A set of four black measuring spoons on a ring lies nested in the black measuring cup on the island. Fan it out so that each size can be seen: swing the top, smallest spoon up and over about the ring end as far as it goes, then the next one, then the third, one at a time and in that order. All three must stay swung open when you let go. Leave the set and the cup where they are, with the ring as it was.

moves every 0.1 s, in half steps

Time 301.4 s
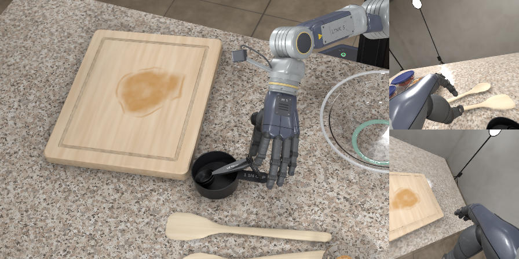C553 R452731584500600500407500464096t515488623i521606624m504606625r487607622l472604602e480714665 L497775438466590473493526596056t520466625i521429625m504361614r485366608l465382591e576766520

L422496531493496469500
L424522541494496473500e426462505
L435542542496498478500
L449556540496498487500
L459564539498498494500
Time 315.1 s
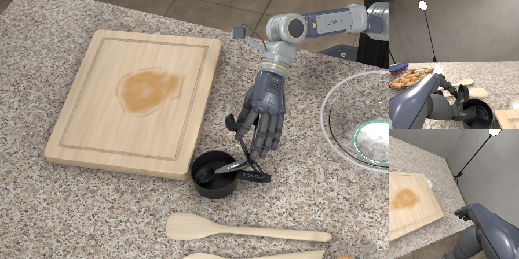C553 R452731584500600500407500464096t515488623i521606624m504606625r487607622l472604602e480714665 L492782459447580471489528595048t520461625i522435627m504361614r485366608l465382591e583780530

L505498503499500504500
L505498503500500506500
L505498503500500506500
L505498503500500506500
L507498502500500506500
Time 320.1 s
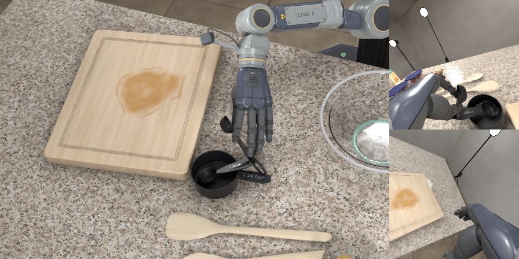C553 R452731584500600500407500464096t515488623i521606624m504606625r487607622l472604602e480714665 L490783459475590465488533594048t520461625i522435627m504361614r485366608l465382591e571772526

L509498502499502511500
L509498504499504511500
L511498503499504513500e522510504
L511496503499504513500
L511496503499504513500
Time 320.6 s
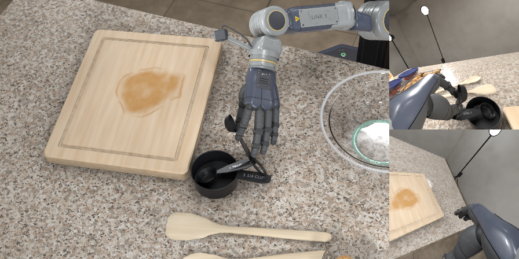C553 R452731584500600500407500464096t515488623i521606624m504606625r487607622l472604602e480713665 L491782459464587466487532594048t520461625i522435627m504361614r485366608l465382591e577775527

L511498503499502513500
L511498503499502513500
L511498503499504511500
L511498503499504511500
L509498504500502508500
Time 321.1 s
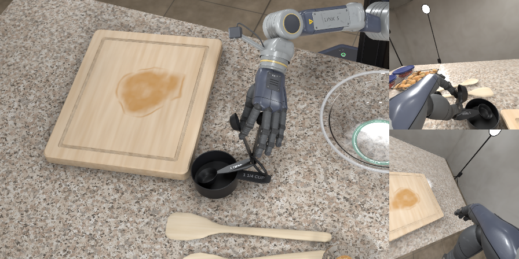C553 R452731584500600500407500464096t515488623i521606624m504606625r487607622l472604602e480714665 L494782459452581467487530594048t520461625i522435627m504361614r485366608l465382591e582780531

L507496502500502508500
L507498502500502506500
L507498502499502504500
hold
hold
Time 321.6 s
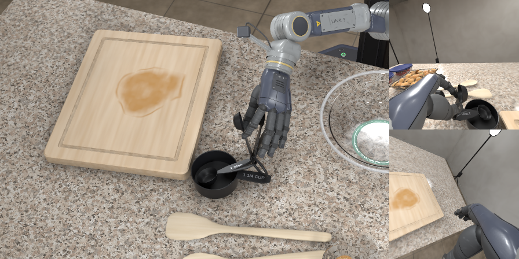C553 R452731584500600500407500464096t515488623i521606624m504606625r487607622l472604602e480714665 L495782459448579468487530595048t520461625i522435627m504361614r485366608l465382591e585782532

L501498504
hold
hold
hold
L499498502t500503500
L497498503t500504500
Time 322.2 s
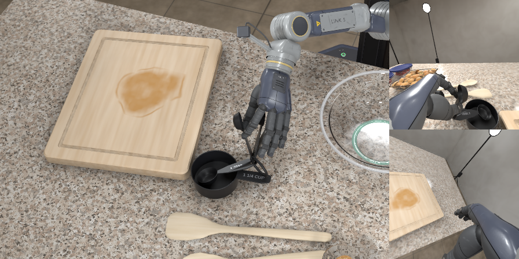C553 R452731584500600500407500464096t515488623i521606624m504606625r487607622l472604602e480714665 L495782459448579468487530595049t520462625i522436627m504361614r485366608l465382591e584782532

L497498503t500504500
L497498503499500498500t500500499
L496496501t501494499i500503500
L496496501t501492498
L497498503501498498500
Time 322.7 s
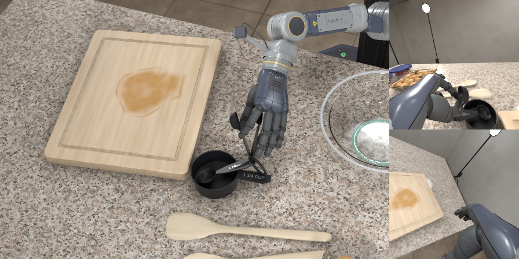C553 R452731584500600500407500464096t515488623i521606624m504606625r487607622l472604602e480714665 L493782459449579468487530595050t520464625i522438627m504361614r485366608l465382591e583781532

L497498503
L497498503499500498500t500496500
L497498503
Li500505499
L499498502t500494499
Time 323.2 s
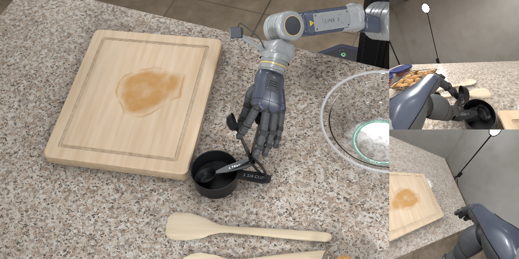C553 R452731584500600500407500464096t515488623i521606624m504606625r487607622l472604602e480714665 L492782459450580468487530595049t520464626i523438627m504361614r485366608l465382591e582780531

hold
Lt499497499
hold
hold
L503496503501500502500
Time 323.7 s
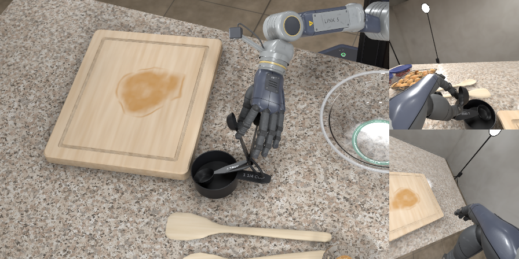C553 R452731584500600500407500464096t515488623i521606624m504606625r487607622l472604602e480714665 L492782459450580468487530595049t519464626i523438627m504361614r485366608l465382591e582780531

L505496503503498503500
L506498500504498505500
L506498500502500508500
L509498502502502508500
L509496504500502508500
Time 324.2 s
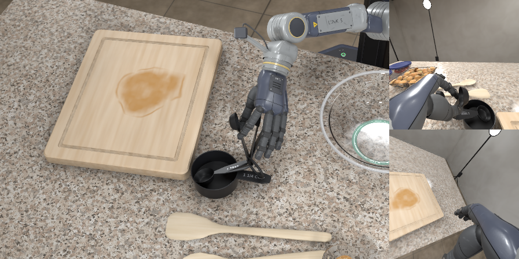C553 R452731584500600500407500464096t515488623i521606624m504606625r487607622l472604602e480714665 L493782459446579470485527595049t518464626i523438627m504361614r485366608l465382591e583781532

L507496502500500508500
L507498502502500506500
L507498502502502506500
L507498502500502506500
L505498503500502506500
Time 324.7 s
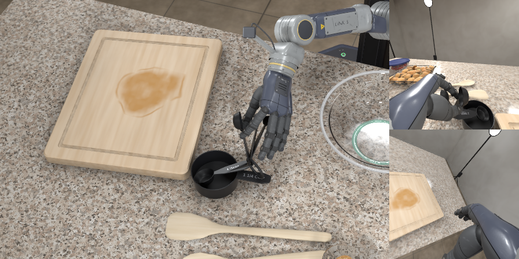C553 R452731584500600500407500464096t515488623i521606624m504606625r487607622l472604602e480714665 L495782459441575471485525596049t518464626i523438627m504361614r485366608l465382591e585783534

L505498503
hold
hold
hold
L503498503501500504500e503498497
L505496503502498506500e506500500
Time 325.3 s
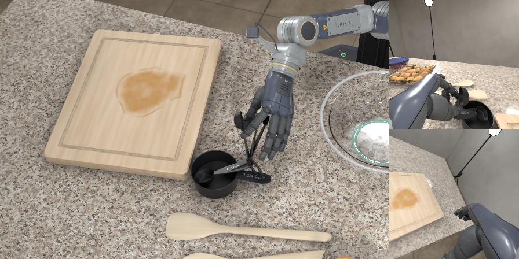C553 R452731584500600500407500464096t515488623i521606624m504606625r487607622l472604602e480714665 L495782459439574472485524596049t518464626i523438627m504361614r485366608l465382591e586783534

L507496502500498508500e505504503
L507496502500500508500
L507496502502502508500
L507496502502500508500
L507498504500500506500
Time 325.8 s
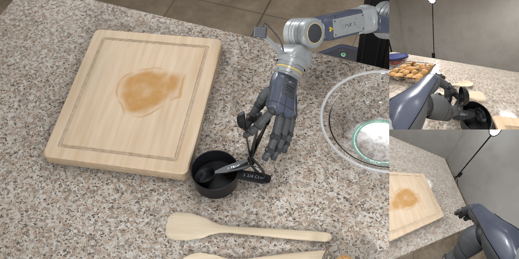C553 R452731584500600500407500464096t515488623i521606624m504606625r487607622l472604602e480714665 L496782459434570473483521596049t518464626i523438627m504361614r485366608l465382591e588785536

L506498505500502506500
L505498503
L504498501499500504500
hold
L503496503
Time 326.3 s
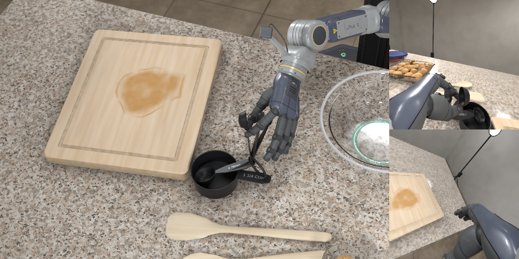C553 R452731584500600500407500464096t515488623i521606624m504606625r487607622l472604602e480714665 L497782459430567473483521596049t518464626i523438627m504361614r485366608l465382591e589786537

hold
hold
L499498502501500498500
L497498503501500496500
L495498504499500496500
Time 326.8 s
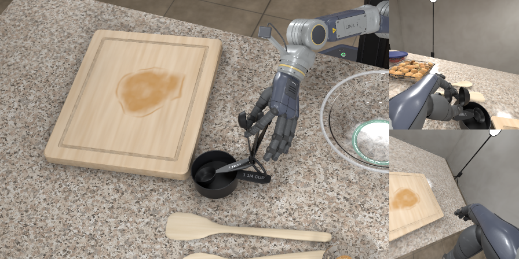C553 R452731584500600500407500464096t515488623i521606624m504606625r487607622l472604602e480714665 L497782459431568473483520596049t518464626i523438627m504361614r485366608l465382591e589786537

L495498504499500496500
L496496501499500496500
L496498501499500496500
L495498504
L495498506499500498500
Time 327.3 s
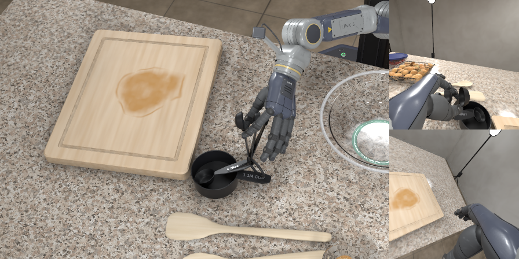C553 R452731584500600500407500464096t515488623i521606624m504606625r487607622l472604602e480714665 L495782459434570473483522596049t518464626i523438627m504361614r485366608l465382591e587784535

L499498502
L499498502
hold
hold
L502498501
hold
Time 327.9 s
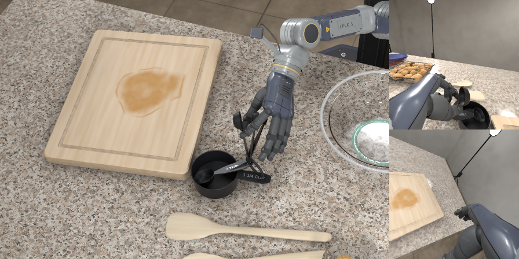C553 R452731584500600500407500464096t515488623i521606624m504606625r487607622l472604602e480714665 L494782459434570473484522596049t518464626i523438627m504361614r485366608l465382591e587784535

hold
hold
L503500503501500502500
L505500503499502504500
L505498503500502506500
L505498503500502506500
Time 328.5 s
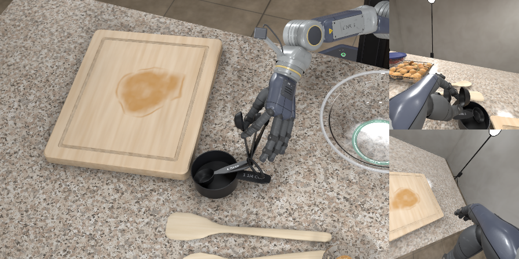C553 R452731584500600500407500464096t515488623i521606624m504606625r487607622l472604602e480714665 L495782459432568474484521596049t518464626i523438627m504361614r485366608l465382591e588785536

L505498503500502506500
L507500502500502506500
L507498502500502506500
L507498502500502506500
L505498503500502506500
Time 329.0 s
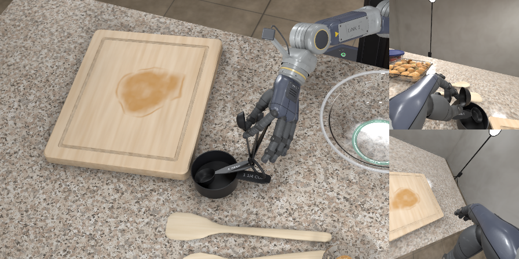C553 R452731584500600500407500464096t515488623i521606624m504606625r487607622l472604602e480714665 L496782459427564475485520597049t518464626i523438627m504361614r485366608l465382591e590787538

L505498503500502506500
L507498502500502506500
L507500502500502506500
hold
L503498503501500504500
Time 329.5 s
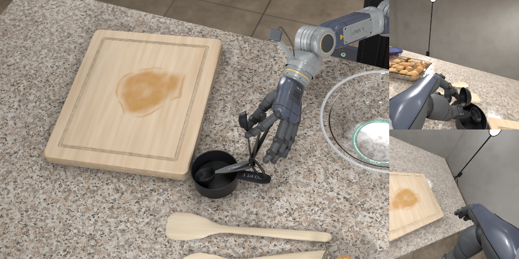C553 R452731584500600500407500464096t515488623i521606624m504606625r487607622l472604602e480714665 L497782459424561476485519597049t518464626i523438627m504361614r485366608l465382591e591788540

hold
hold
hold
L499498502499500498500
L497496503501500496500
L495496504501498496500
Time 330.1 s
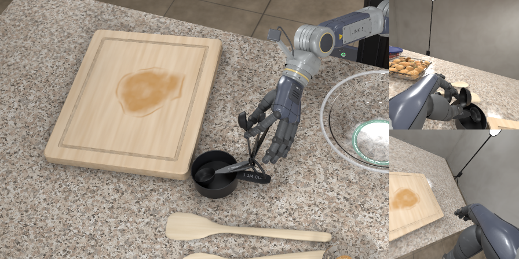C553 R452731584500600500407500464096t515488623i521606624m504606625r487607622l472604602e480714665 L497782459425562476485519597049t518464626i523438627m504361614r485366608l465382591e591788540

L495494504501498496500
L495494504502498493500
L495494504502498493500
L495496504501496496500
L495496504501496496500
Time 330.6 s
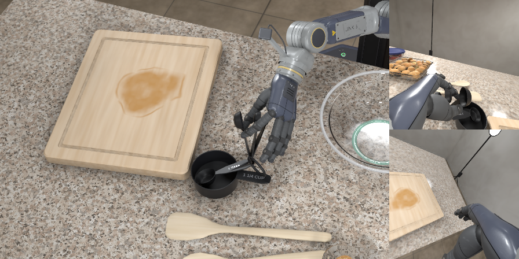C553 R452731584500600500407500464096t515488623i521606624m504606625r487607622l472604602e480714665 L495782459428565476483518597049t518464626i523438627m504361614r485366608l465382591e588786537

L495496504501498496500
L497496503501498496500
L497498503501498496500
hold
L499498502501500498500
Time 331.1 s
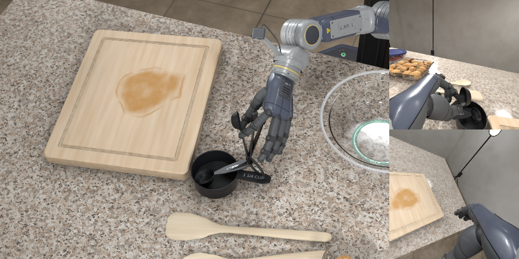C553 R452731584500600500407500464096t515488623i521606624m504606625r487607622l472604602e480714665 L494782459432569475482518597049t518464626i523438627m504361614r485366608l465382591e586785536

hold
L501498502
hold
hold
L501498504499500498500t502500500
L501498504499502498500t502501500i500503499
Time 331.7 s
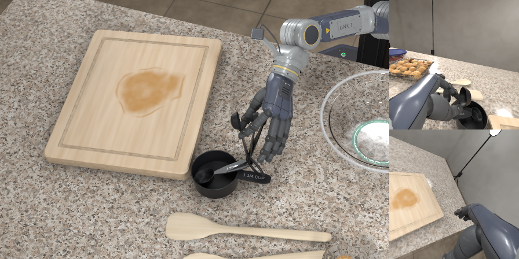C553 R452731584500600500407500464096t515488623i521606624m504606625r487607622l472604602e480714665 L494782459432569475483517597050t518464626i523438627m504361614r485366608l465382591e586784535

L501498502499504498500t502501500
L502498501501504498500
Lt502497500
L501496504499502498500
L501496504499502498500
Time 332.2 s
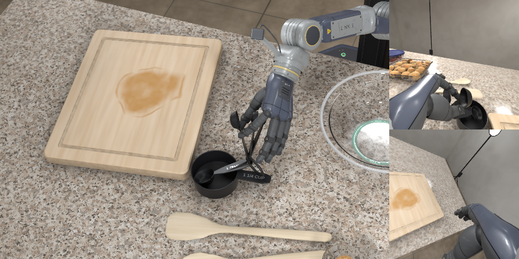C553 R452731584500600500407500464096t515488623i521606624m504606625r487607622l472604602e480714665 L494782459433571478486517597051t520466626i523439627m504361614r485366608l465382591e586783534

L501496502501504498500
Le504490491
L502498501499502498500
L502498501499502498500
L501498504499504498500
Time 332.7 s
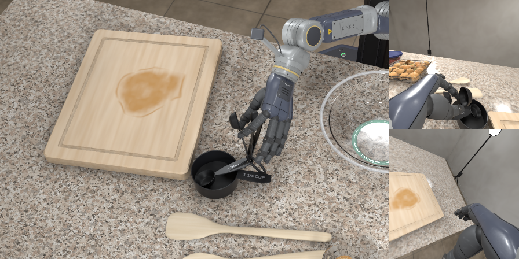C553 R452731584500600500407500464096t515488623i521606624m504606625r487607622l472604602e480713665 L494782459434572480489517598051t521466627i524439627m504361614r485366608l465382591e587782533

L501498504
hold
hold
L501496502t497503500
Lt495502500
L502496501t495502500
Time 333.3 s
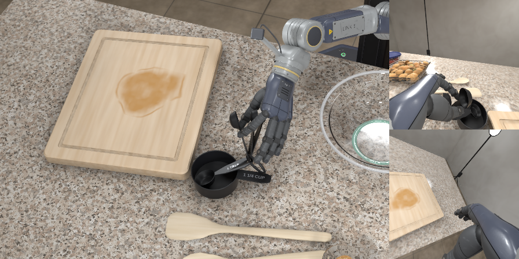C553 R452731584500600500407500464096t515488623i521606624m504606625r487607622l472604602e480714665 L493782459434573480490517598052t517468627i523440627m504361614r485366608l465382591e587782532

L502498501
L502498499t499500500
Lt502498500i500501500
L501498502498500501500t505498500
Lt505497500
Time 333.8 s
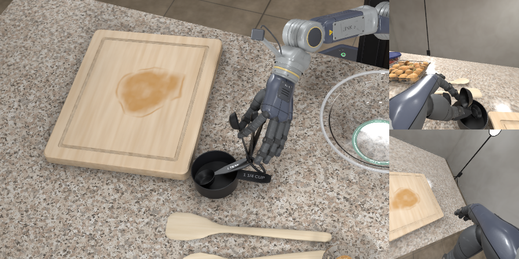C553 R452731584500600500407500464096t515488623i521606624m504606625r487607622l472604602e480713665 L494782458434572480490518598052t519468627i523440627m504361614r485366608l465382591e587782532

Lt505499500
L502498501t503500500i500502499
Lt501503500
Lt498503500
Lt495502500
Lt497498500i500501500
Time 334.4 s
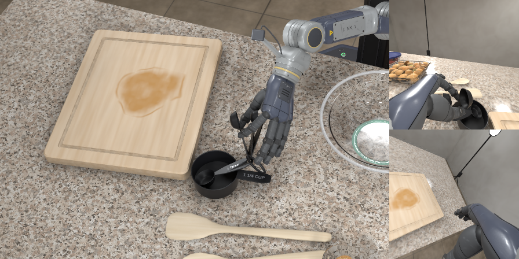C553 R452731584500600500407500464096t515488623i521606624m504606625r487607622l472604602e480713665 L494782458434572480490518598054t520471627i524442626m504361614r485366608l465382591e587782532

L501498504t499496500
L501498504498498501500
L501498504496496501500t501499500i499502500
L501498504494496502500t501503500
L502498501494498502500
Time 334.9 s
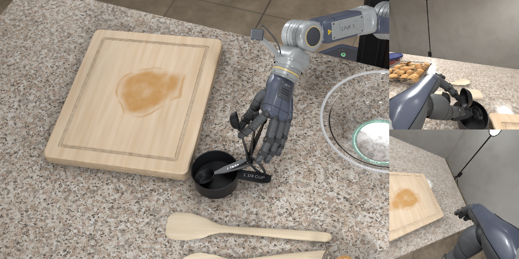C553 R452731584500600500407500464096t515488623i521606624m504606625r487607622l472604602e480713665 L494782458434572477488520597053t519469627i523442627m504361614r485366608l465382591e587783534

L502500501494500502500t501503500i500502499
L504500501497498503500t501500500
L502498501497496503500t500497500
L501498504496496501500t500495500
L501498504496496501500t499495499
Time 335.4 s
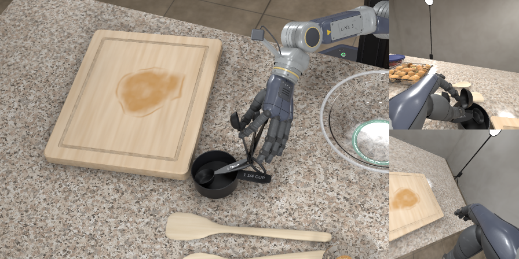C553 R452731584500600500407500464096t515488623i521606624m504606625r487607622l472604602e480713665 L494782458433569473485524596053t519471628i523443626m504361614r485366608l465382591e587784535

Lt498498500
Lt497501500
Lt498502500
Lt499503500
Lt501503500
